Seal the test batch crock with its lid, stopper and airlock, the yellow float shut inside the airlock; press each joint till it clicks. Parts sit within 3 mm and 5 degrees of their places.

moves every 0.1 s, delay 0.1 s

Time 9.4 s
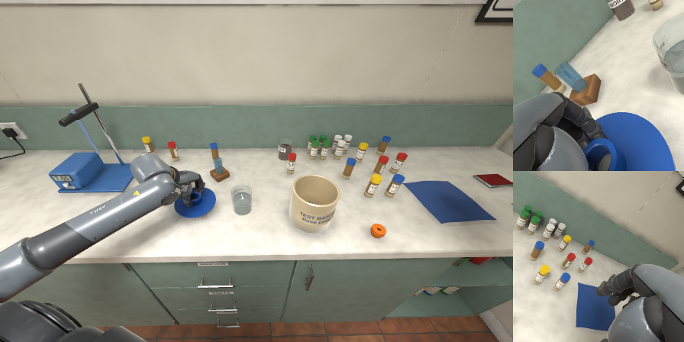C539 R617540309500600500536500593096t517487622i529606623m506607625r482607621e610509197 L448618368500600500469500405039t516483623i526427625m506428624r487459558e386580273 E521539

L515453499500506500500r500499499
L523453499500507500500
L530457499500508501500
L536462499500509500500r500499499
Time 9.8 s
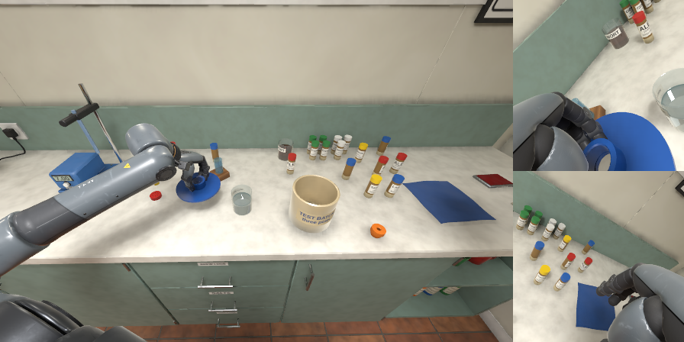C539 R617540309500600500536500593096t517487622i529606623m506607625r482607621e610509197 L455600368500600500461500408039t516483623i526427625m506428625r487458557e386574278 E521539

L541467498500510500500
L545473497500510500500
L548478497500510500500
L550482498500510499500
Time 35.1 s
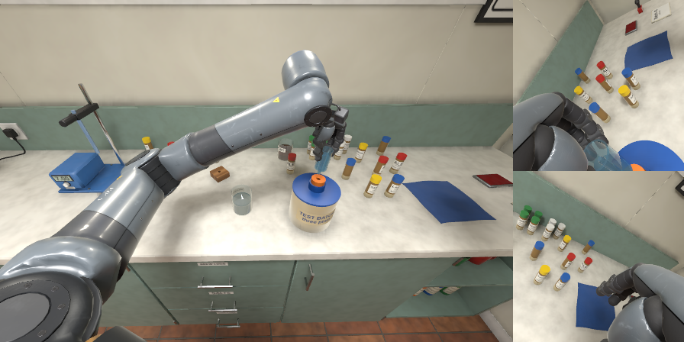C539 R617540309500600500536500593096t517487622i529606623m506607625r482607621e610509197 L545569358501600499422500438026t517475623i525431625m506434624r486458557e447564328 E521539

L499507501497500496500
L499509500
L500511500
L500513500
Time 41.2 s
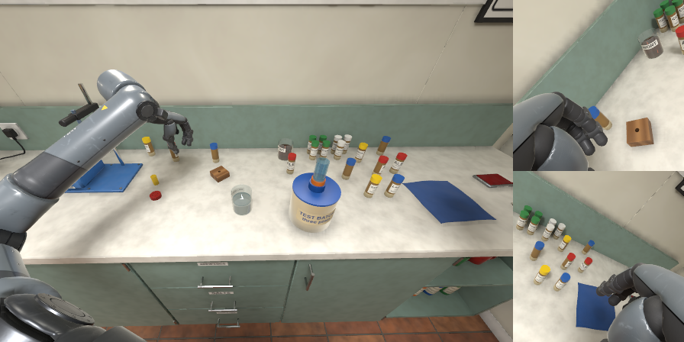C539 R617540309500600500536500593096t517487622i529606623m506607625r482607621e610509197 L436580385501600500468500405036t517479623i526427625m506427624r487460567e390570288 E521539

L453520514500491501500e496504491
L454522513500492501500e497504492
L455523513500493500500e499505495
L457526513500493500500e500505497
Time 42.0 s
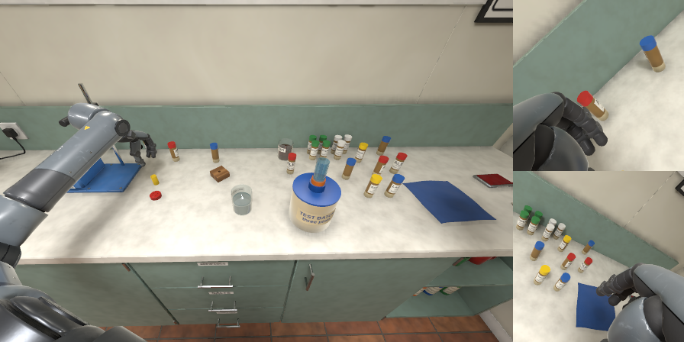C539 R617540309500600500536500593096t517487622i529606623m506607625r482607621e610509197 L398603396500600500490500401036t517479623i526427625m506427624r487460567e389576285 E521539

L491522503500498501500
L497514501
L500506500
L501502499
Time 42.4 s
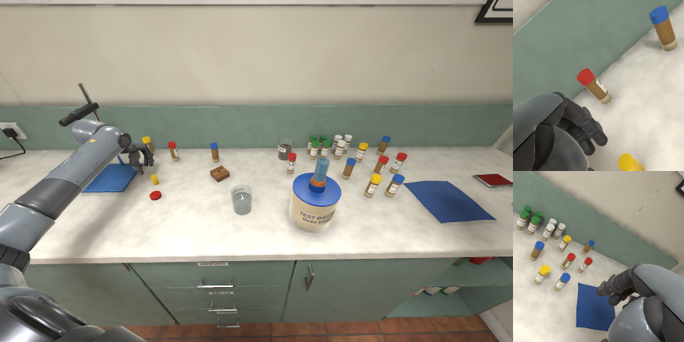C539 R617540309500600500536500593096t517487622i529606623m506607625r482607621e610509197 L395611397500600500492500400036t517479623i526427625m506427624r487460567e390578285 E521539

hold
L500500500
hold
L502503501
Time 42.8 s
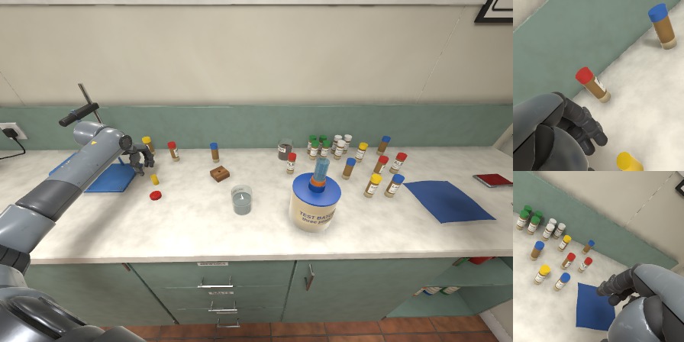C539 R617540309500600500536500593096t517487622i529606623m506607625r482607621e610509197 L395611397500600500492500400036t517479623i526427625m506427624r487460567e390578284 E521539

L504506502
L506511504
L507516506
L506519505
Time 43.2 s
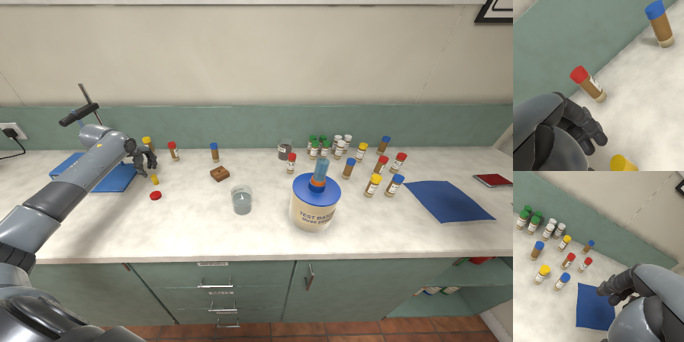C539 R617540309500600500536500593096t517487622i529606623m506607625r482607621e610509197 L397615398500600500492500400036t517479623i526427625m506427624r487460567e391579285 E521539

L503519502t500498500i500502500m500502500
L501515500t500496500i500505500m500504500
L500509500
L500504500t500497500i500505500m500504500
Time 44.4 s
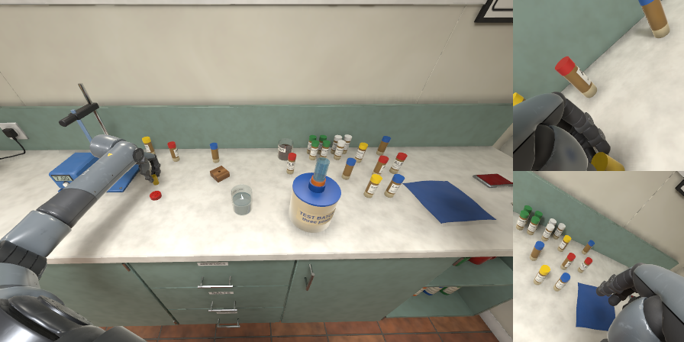C539 R617540309500600500536500593096t517487622i529606623m506607625r482607621e610509197 L398623399500600500492500400018t517474624i525438624m506439625r487460567e393583286 E521539

Li500499501m500505500
Li500499500m500505500
Lt500496500i500501500m500501500
Lt500493499i500502499m500500499r500500498
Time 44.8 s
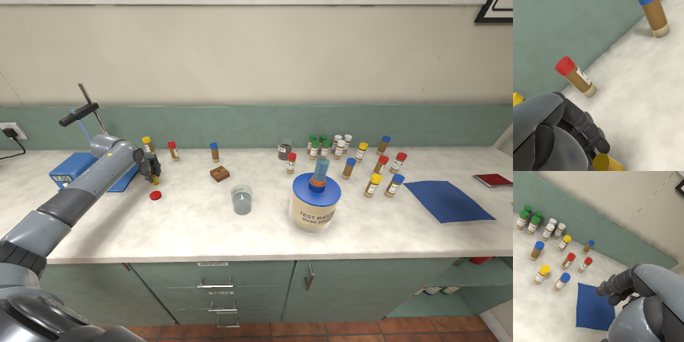C539 R617540309500600500536500593096t517487622i529606623m506607625r482607621e610509197 L398623399500600500492500400018t517475624i525437625m506444625r487460567e393583286 E521539

Lr500500497
Li500502499m500503498r500500497
Li500503500m500504498r500500497
Lt500495499m500505498r500500497
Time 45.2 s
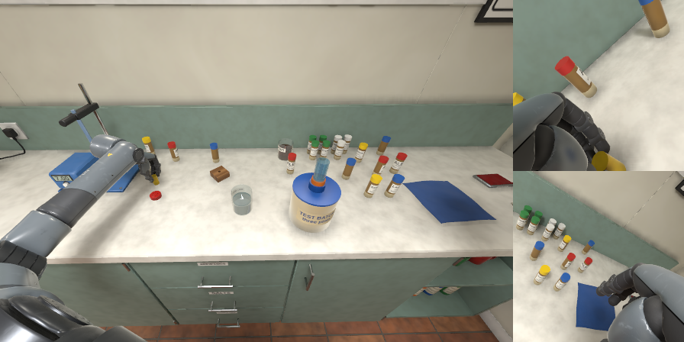C539 R617540309500600500536500593096t517487622i529606623m506607625r482607621e610509197 L398623399500600500492500400015t517472623i525438624m506442625r487460564e393583286 E521539

hold
Lr500499498
L500499500r500499498
L500495500m500503499
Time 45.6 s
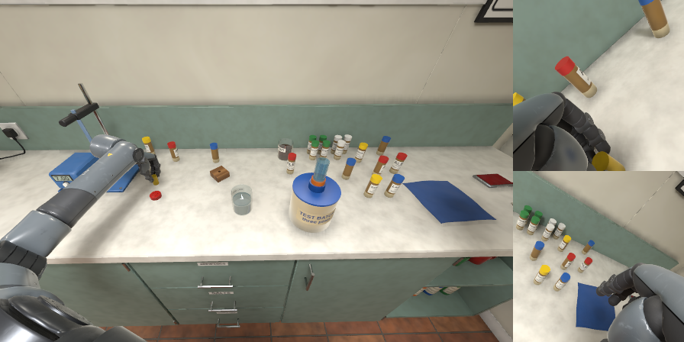C539 R617540309500600500536500593096t517487622i529606623m506607625r482607621e610509197 L398623399500600500492500400015t517472623i525439625m506443624r487459560e393583286 E521539

L500489500
L502479499
L505468498500502500500
L512460497500504500500
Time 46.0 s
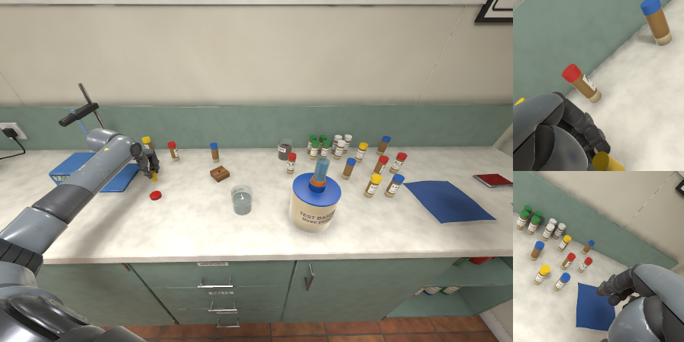C539 R617540309500600500536500593096t517487622i529606623m506607625r482607621e610509197 L399616399500600500492500400015t517472623i525439625m506443625r487459560e392581286 E521539

L519456495500505500500
L526456493500505500500
L531459491500506500500
L536464490499506500500e498486504
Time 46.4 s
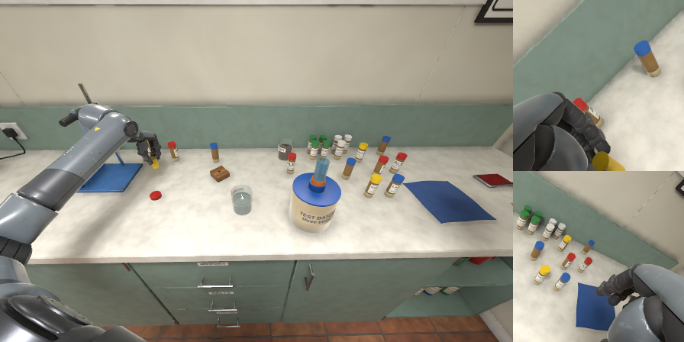C539 R617540309500600500536500593096t517487622i529606623m506607625r482607621e610509197 L408598397500600500484500401015t517472623i525439625m506443625r487459560e391575287 E521539

L538467489499507500500t501493499i500503499m500504498r500499499
L540470488500507499500t501492498m500505498r500499498
L542471488500507499500i500504499r500499498
L544474488500508500500i500503499m500504498
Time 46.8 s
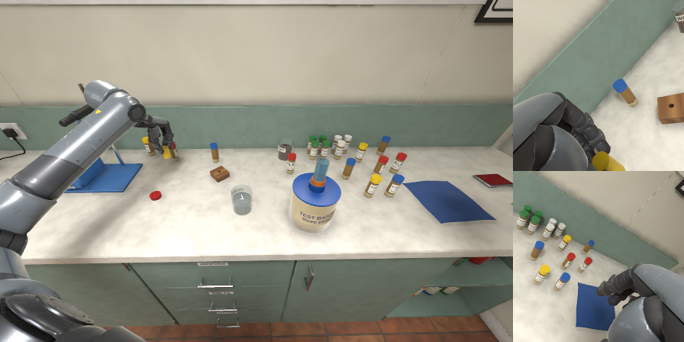C539 R617540309500600500536500593096t517487622i529606623m506607625r482607621e610509197 L425584392500600500474500403014t517472623i525439625m506443625r487458558e390570289 E521539

L545476488500508500500i500504499
L546478487499508499500t500494499i500503499r500500499
L546479487499509499500t500493499
L547481487500509500500i500504499
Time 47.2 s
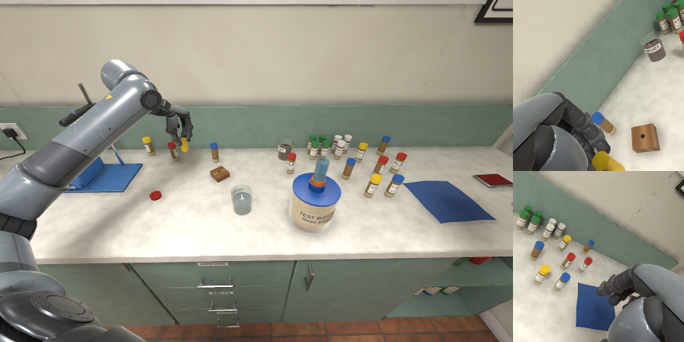C539 R617540309500600500536500593096t517487622i529606623m506607625r482607621e610509197 L447572385500600500461500408015t517472624i525439625m506443624r486458557e394565297 E521539

L547482487500509500500i500503499m500503499
L547484487500509499500t501494498i500502499r500500501
L548485487500509499500t501494499
L549486486500508499500
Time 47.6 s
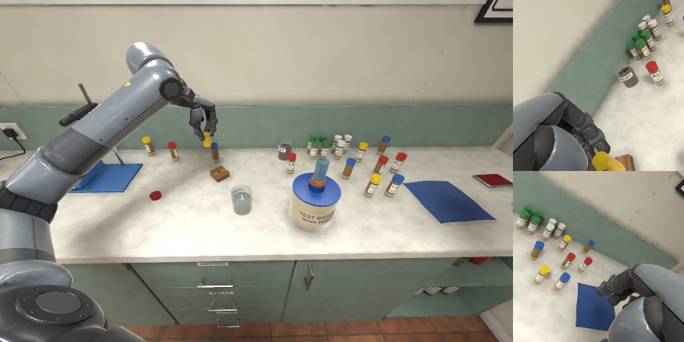C539 R617540309500600500536500593096t517487622i529606623m506607625r482607621e610509197 L466566380500600500450500413015t517472624i525439624m506443625r486458557e398563303 E521539

L549487486500508499500t500495499r500501501
L549489486500509500500
L549489486500509500500
L550491486500508499500
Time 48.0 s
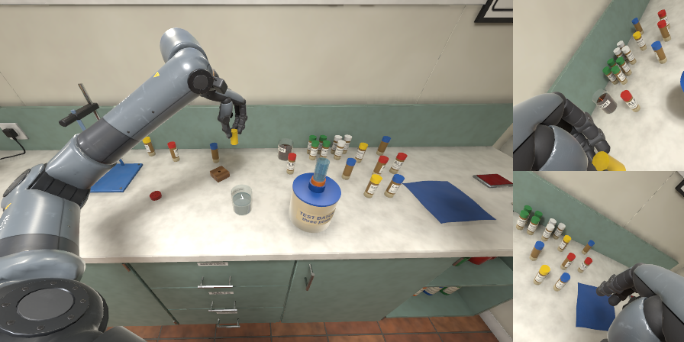C539 R617540309500600500536500593096t517487622i529606623m506607625r482607621e610509197 L487560374499600500440499420015t517472624i525439624m506443625r487458558e408561312 E521539

L550492486500508499500
L549494486500507499500
L550495486500507500500
L550497486500507500500
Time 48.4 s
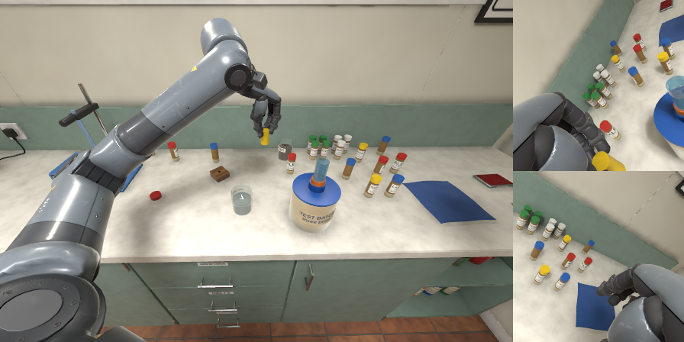C539 R617540309500600500536500593096t517487622i529606623m506607625r482607621e610509197 L509557368500600500431500428015t517472624i525439624m506443625r487459558e421560322 E521539

L550499486500506499500
L549502486500505499500
L548504486501505499500
L541506487500504499500t500493499
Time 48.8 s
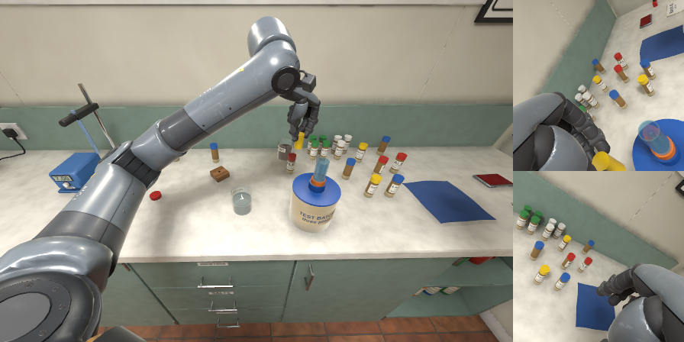C539 R617540309500600500536500593096t517487622i529606623m506607625r482607621e610509197 L531557362500600500425499434015t517472624i525439624m506443625r487459558e438559327 E521539

L533508490500503500500t500494499
L522507494500502500500
L513504496
L505502498
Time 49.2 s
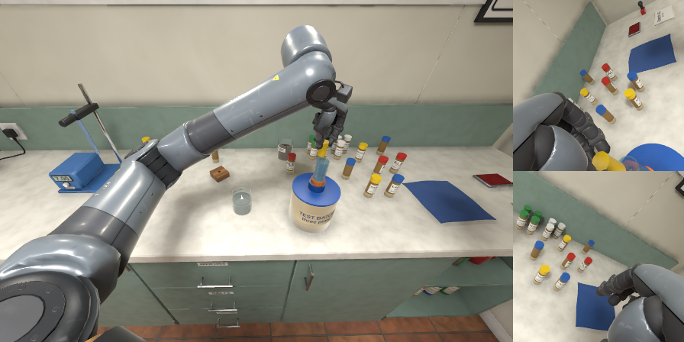C539 R617540309500600500536500593096t517487622i529606623m506607625r482607621e610509197 L544560358499600499422499437015t517472624i525439624m506443625r487459558e448559329 E521539

L501501500501500499500
L499500500
hold
L500500500
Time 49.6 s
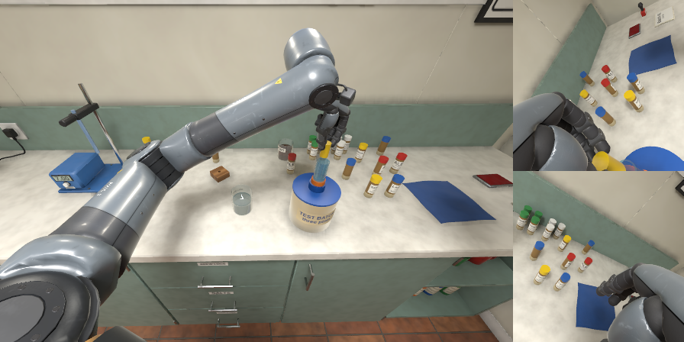C539 R617540309500600500536500593096t517487622i529606623m506607625r482607621e610509197 L545560358500600500422500437015t517472624i525439624m506443625r487459558e449559329 E521539

L501503500
L501507500499501499500
L500511500
L500513501
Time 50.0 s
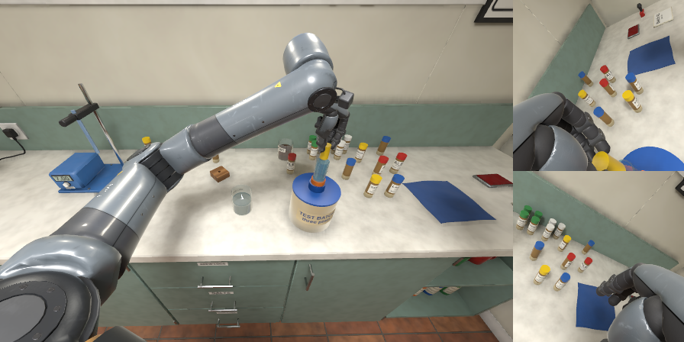C539 R617540309500600500536500593096t517487622i529606623m506607625r482607621e610509197 L546563358501600499422500438015t517472624i525439624m506443625r487459558e449561329 E521539

L500514500
L500514499
L500511500
L500508500
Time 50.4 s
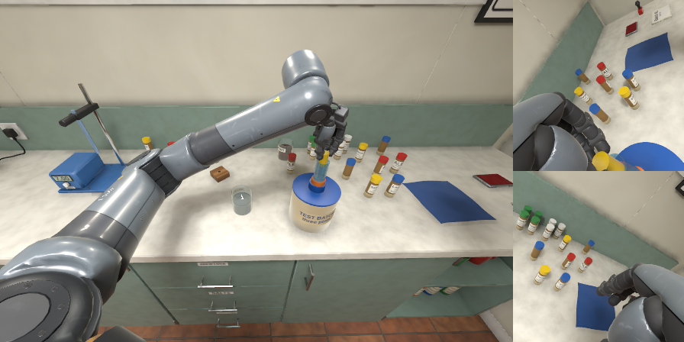C539 R617540309500600500536500593096t517487622i529606623m506607625r482607621e610509197 L546569358501600499422500438015t517472624i525439624m506443625r487459558e447564328 E521539

L500504500
hold
hold
Lt500496499i500502500m500502499
Lt500499500i500501500m500501500
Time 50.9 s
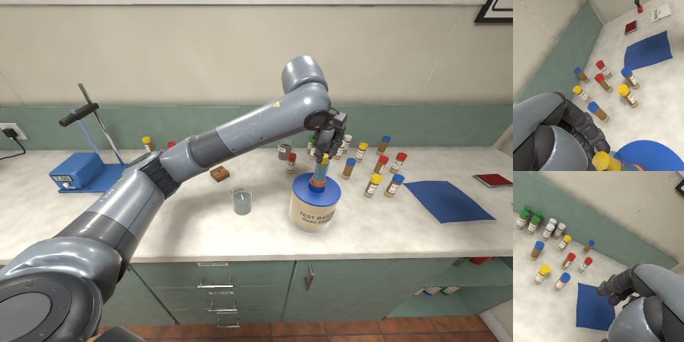C539 R617540309500600500536500593096t517487622i529606623m506607625r482607621e610509197 L546570358501600499421500438015t517472624i525439624m506443625r487459558e447565328 E521539

Lt500501500i500499500m500499500
Lt500501500m500499500
Lt500502500i500498500m500498500
Lt500502500i500497500m500497500
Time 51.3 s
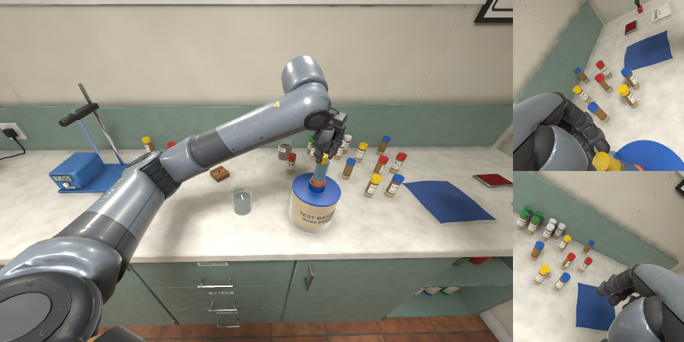C539 R617540309500600500536500593096t517487622i529606623m506607625r482607621e610509197 L546570358501600499422500438018t517474624i525438624m506441625r487459558e447565328 E521539

Lt500505500i501494500m500493500r500500501
Lt500505500i501493500m500489500r500501504
Lt500502500r500501506
Lr500501505
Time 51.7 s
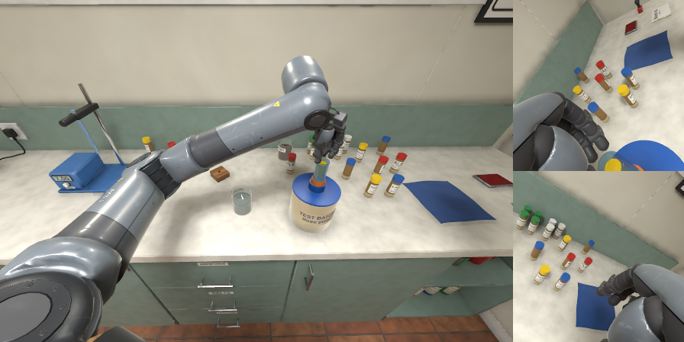C539 R617540309500600500536500593096t517487622i529606623m506607625r482607621e610509197 L546570358501600499422500438030t517479624i526431624m506432625r487459561e447565328 E521539

Li500499500r500500504
hold
hold
Lr500500501
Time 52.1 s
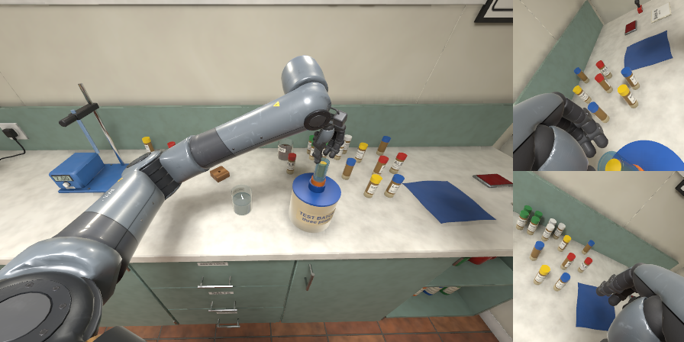C539 R617540309500600500536500593096t517487622i529606623m506607625r482607621e610509197 L546570358501600499422500438032t517478624i526429625m506429625r487460566e447565328 E521539

hold
hold
L499495500
L498490500
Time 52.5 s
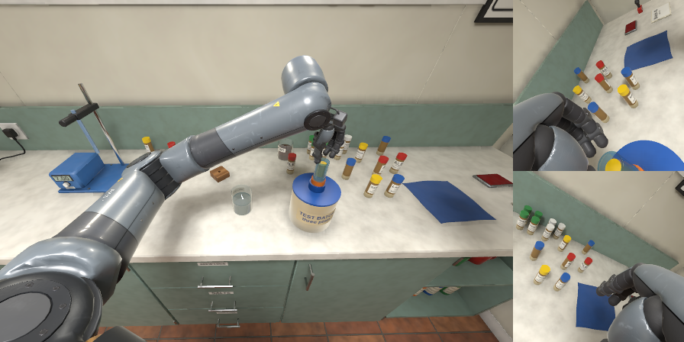C539 R617540309500600500536500593096t517487622i529606623m506607625r482607621e610509197 L546570358501600499422500438032t517478624i526429625m506429625r487460567e447565328 E521539

L491485501500499500500
L481483503500497500500e486491500
L467483505500496500500
L456486506500496500500t500501499i500498500m500498499
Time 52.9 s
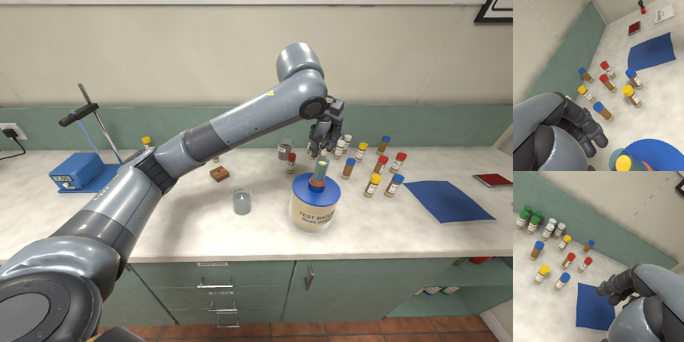C539 R617540309500600500536500593096t517487622i529606623m506607625r482607621e610509197 L541564359501600500423501436032t517478624i526429625m506429625r487460567e444562328 E521539

L450491507499495500500t500507499i501492500m500492499
L448496507499494501500t500510500i501489500m500489500
L448500507500493501500
L448503507500492501500t500505500
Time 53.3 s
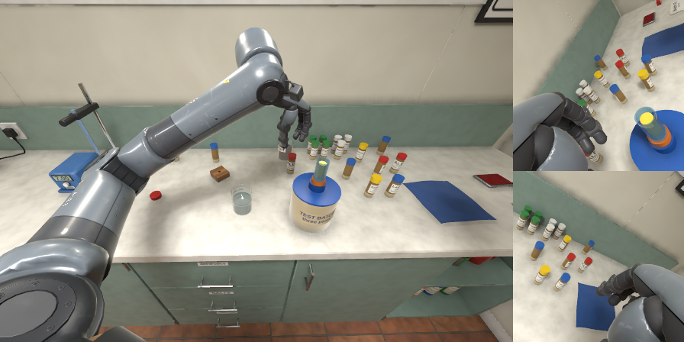C539 R617540309500600500536500593096t517487622i529606623m506607625r482607621e610509197 L521560362501600499428500431045t517484623i526422625m506422624r487460567e429561325 E521539

L448506507500492501500
L448508507500492500500
L449509508499492500500
L450511508499491501500
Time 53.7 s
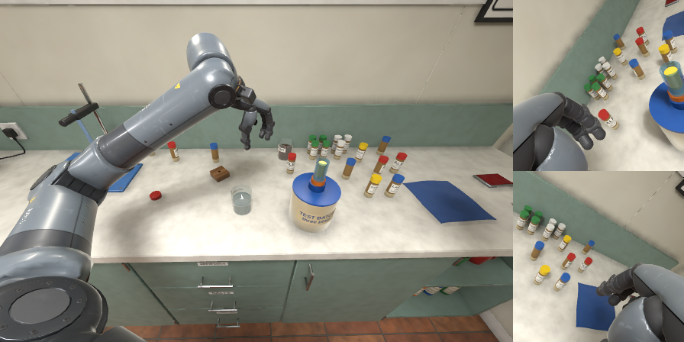C539 R617540309500600500536500593096t517487622i529606623m506607625r482607621e610509197 L498562365501600500437501422054t517488623i527418625m506418625r487460567e411563315 E521539

L450513507500491501500
L450514507500491501500
L450514507500491501500
L450516507500491501500
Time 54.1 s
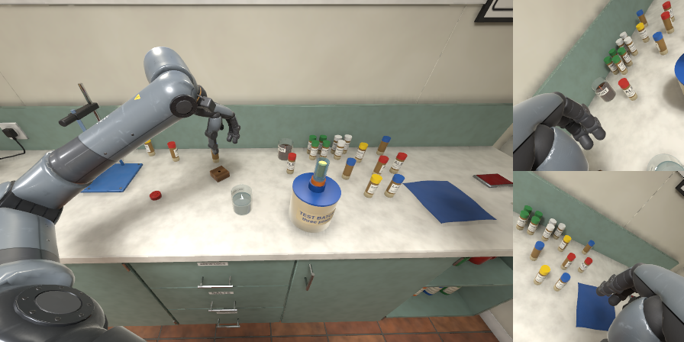C539 R617540309500600500536500593096t517487622i529606623m506607625r482607621e610509197 L473568369501600500449500414054t517488623i527418625m506418625r487460567e395565299 E521539

L450518507500490501500
L451519507500490500500
L452520507500491500500
L452521507499491501500
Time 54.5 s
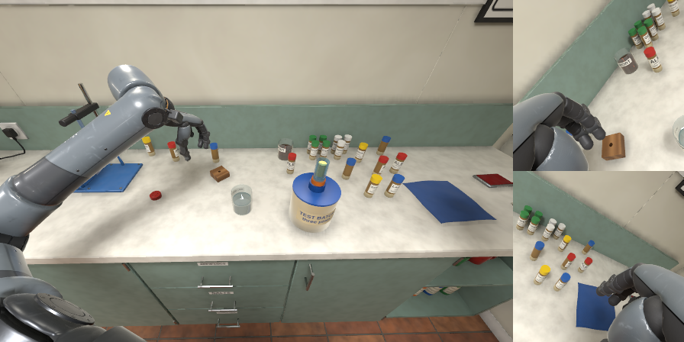C539 R617540309500600500536500593096t517487622i529606623m506607625r482607621e610509197 L454575371501600500461501408054t517488623i527418625m506418625r487460567e390570289 E521539

L453523507499491501500
L454525507500491501500
L455526506500492501500
L456527506500492501500
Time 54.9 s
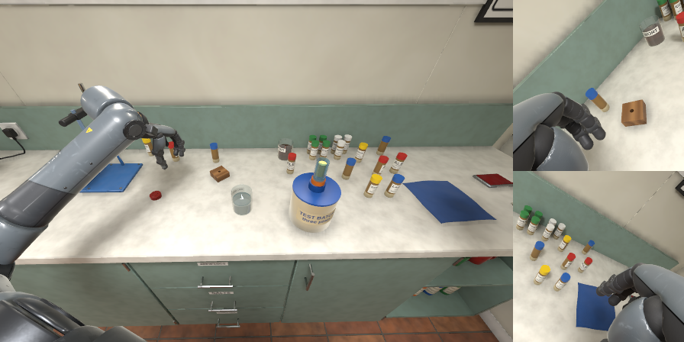C539 R617540309500600500536500593096t517487622i529606623m506607625r482607621e610509197 L430587375501600500475500403054t517488623i527418625m506418625r487460567e388579278 E521539

L457530506500492501500
L459533506500493501500
L463536505500494500500
L467537504500494500500
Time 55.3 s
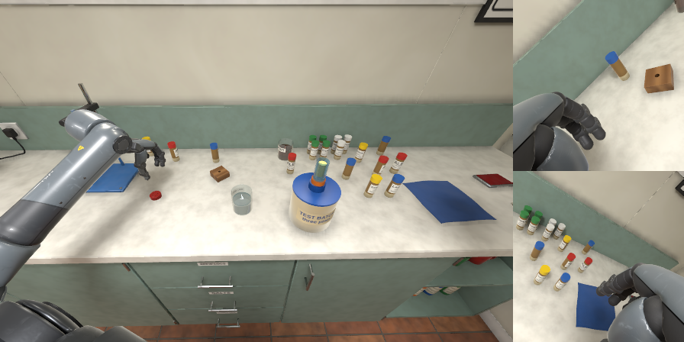C539 R617540309500600500536500593096t517487622i529606623m506607625r482607621e610509197 L414598377500600500484500401054t517488623i527418625m506418625r487460567e388583272 E521539

L476536503501495501500
L485533502501497501500
L493524501500498500500
L498514501
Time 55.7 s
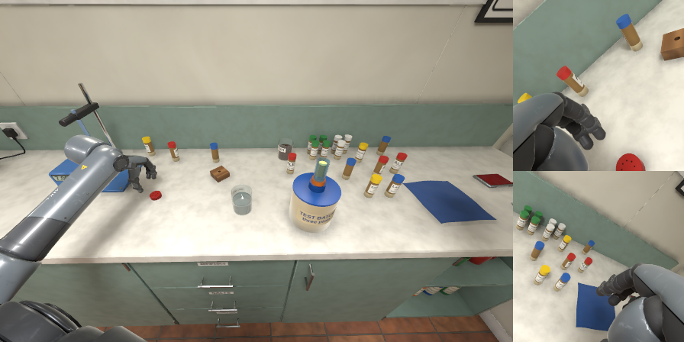C539 R617540309500600500536500593096t517487622i529606623m506607625r482607621e610509197 L403614378500600500491500400054t517488623i527418625m506418625r487460567e389589268 E521539

L499506500
L500501500
hold
hold
hold
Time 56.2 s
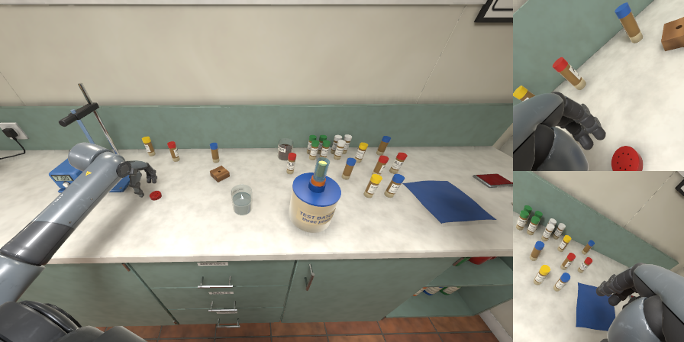C539 R617540309500600500536500593096t517487622i529606623m506607625r482607621e610509197 L402618379500600500492500400054t517488623i527418625m506418625r487460567e389590267 E521539

hold
hold
L501499500
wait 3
L501503501
L503507502
